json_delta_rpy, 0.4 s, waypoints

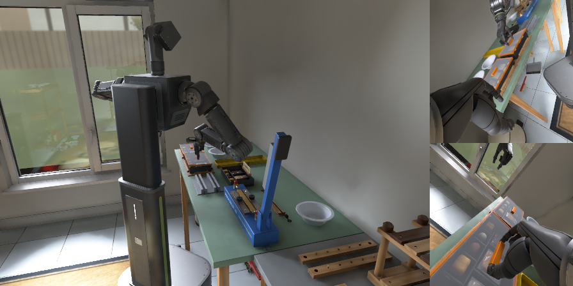R 311 -36 74, -2 1 -100, 71 71 0, 30, tips 12 10 105, 13 67 105, 5 37 53, -9 36 47, -18 35 43. L 394 350 127, 0 1 -100, -26 96 1, 24, tips 12 -14 104, 12 -65 106, 5 -36 63, -9 -34 55, -18 -33 50. Base. Camera -903 -905 652, 81 50 -32, 52 -86 -2

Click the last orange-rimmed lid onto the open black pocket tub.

{"right": {"position": {"x": 26.1, "y": -28.1, "z": 46.2}, "rotation": {"roll": 0.0, "pitch": 0.0, "yaw": -0.1}, "grip": 0.18, "thumb": {"thumb_x": 1.2, "thumb_y": 15.2, "thumb_z": -1.9}, "index": {"index_x": 1.4, "index_y": -15.8, "index_z": -2.2}, "middle": {"middle_x": 0.0, "middle_y": -0.5, "middle_z": 0.6}, "ring": {"ring_x": -0.3, "ring_y": -0.6, "ring_z": -0.1}, "little": {"little_x": 0.6, "little_y": -1.4, "little_z": 1.1}}, "left": {"position": {"x": -36.2, "y": -107.9, "z": -15.4}, "rotation": {"roll": -0.2, "pitch": 0.0, "yaw": -18.0}, "thumb": {"thumb_x": 0.1, "thumb_y": 0.2, "thumb_z": 0.0}, "index": {"index_x": 0.0, "index_y": 0.8, "index_z": 0.0}, "ring": {"ring_x": -0.1, "ring_y": -0.8, "ring_z": 0.1}, "little": {"little_x": 0.2, "little_y": -0.1, "little_z": 0.0}}, "base": {"forward": 0.2, "left": 0.0, "turn_left": 0.0}}
